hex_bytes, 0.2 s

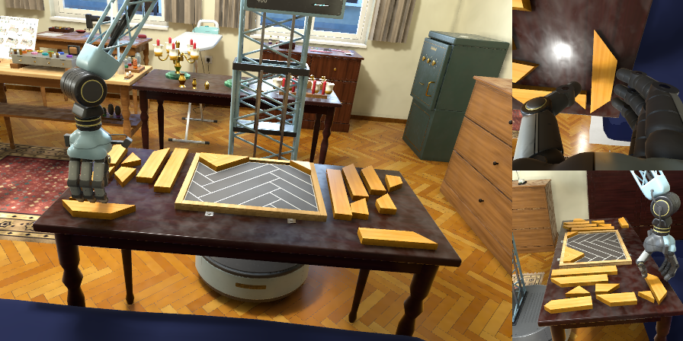R -389 534 925, 1 100 2, 1 2 -100, 58, tips 0 -42 176, 30 40 178, 0 40 178, -30 40 178. Camera 612, 4 43 90, 100 -8 0

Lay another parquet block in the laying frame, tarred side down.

7A88598097EE8118289CC800800800800800800800800800800800800
